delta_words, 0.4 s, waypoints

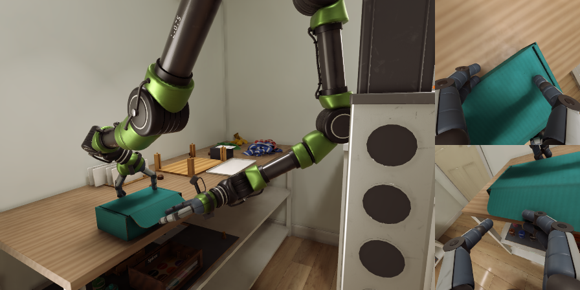R -156 350 744, -93 37 3, 12 21 97, 50, tips 0 -34 146, 12 32 146, -12 34 146. L -288 323 908, 4 92 38, 95 -16 27, 91, tips 0 54 145, 12 -53 147, -12 -56 146. Base. Camera 407, -1 18 98, 100 3 0

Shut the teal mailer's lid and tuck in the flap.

R left 6 up 14 away 2 tipnear 1 tipright 1 open 5t500500500i500510501m500500500 L left 3 up 1 near 1 tipaway 1 ccw 3 tipright 3 close 16t500500500i500501500m500510500 B500500500
